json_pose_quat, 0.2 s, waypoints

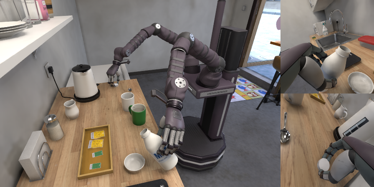R 750 -33 17, 0 0 -100, 71 71 0, 31, tips 16 16 140, 24 62 141, 6 63 141, -9 36 58, -23 35 52. L 636 733 125, 45 23 -86, -9 -95 -30, 52, tips 16 -11 140, 21 -78 141, 4 -78 140, -12 -73 136, -28 -77 121. Camera 776 1148 611, -16 -85 -51, -98 20 -3
{"right": {"position": [0.750, -0.033, 0.017], "rotation": [0.002, 0.382, 0.924, -0.001], "gripper": 0.031, "thumb": [0.016, 0.016, 0.140], "index": [0.024, 0.062, 0.141], "middle": [0.006, 0.063, 0.141], "ring": [-0.009, 0.036, 0.058], "little": [-0.023, 0.035, 0.052]}, "left": {"position": [0.636, 0.733, 0.125], "rotation": [0.136, -0.962, 0.080, -0.222], "gripper": 0.052, "thumb": [0.016, -0.011, 0.140], "index": [0.021, -0.078, 0.141], "middle": [0.004, -0.078, 0.140], "ring": [-0.012, -0.073, 0.136], "little": [-0.028, -0.077, 0.121]}}

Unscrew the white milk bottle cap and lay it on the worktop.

{"right": {"gripper": 0.016, "thumb": [0.019, 0.052, 0.128], "index": [0.021, 0.042, 0.133], "middle": [0.006, 0.045, 0.132]}, "left": {"position": [0.634, 0.740, 0.111], "rotation": [0.152, -0.964, 0.065, -0.210], "gripper": 0.036, "thumb": [0.018, -0.041, 0.133], "index": [0.020, -0.058, 0.136], "middle": [0.005, -0.067, 0.137], "ring": [-0.012, -0.072, 0.136]}}
